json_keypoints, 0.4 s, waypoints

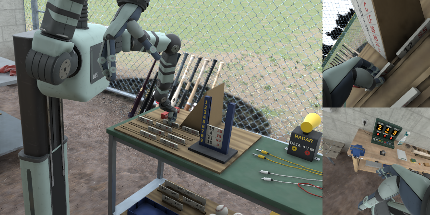R 398 -425 601, 48 -6 -88, -70 -63 -33, 81, tips 13 -10 103, 18 89 104, 3 90 105, -11 90 102. L 278 590 29, 1 -1 -100, -37 -93 1, 7, tips 13 -29 105, 17 -49 105, 3 -49 105, -10 -50 102. Base. Camera 599 -1021 766, -22 90 -37, 96 26 7
{"right": {"points": [341.1, -417.3, 706.2, 433.3, -392.7, 617.7, 363.1, -456.4, 584.0], "thumb": [12.5, -10.3, 103.3], "index": [17.8, 89.0, 104.3], "middle": [3.3, 89.6, 105.3], "ring": [-10.6, 89.9, 102.2]}, "left": {"points": [277.8, 591.0, 148.9, 273.4, 577.3, 28.9, 283.5, 602.4, 28.8], "thumb": [13.0, -29.3, 104.5], "index": [17.3, -48.5, 105.4], "middle": [3.2, -49.3, 104.9], "ring": [-10.2, -49.7, 102.0]}, "base": [0.0, 0.0, 0.000]}

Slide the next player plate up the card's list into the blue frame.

{"right": {"points": [340.8, -417.1, 706.2, 433.1, -392.5, 617.8, 362.9, -456.2, 584.0]}, "left": {"points": [277.5, 591.3, 152.6, 274.5, 580.8, 32.7, 282.0, 599.4, 32.6], "thumb": [12.9, -34.7, 103.0], "index": [17.5, -44.3, 104.4], "middle": [3.7, -47.6, 104.8], "ring": [-10.2, -43.0, 102.1]}, "base": [0.0, -0.1, 0.000]}
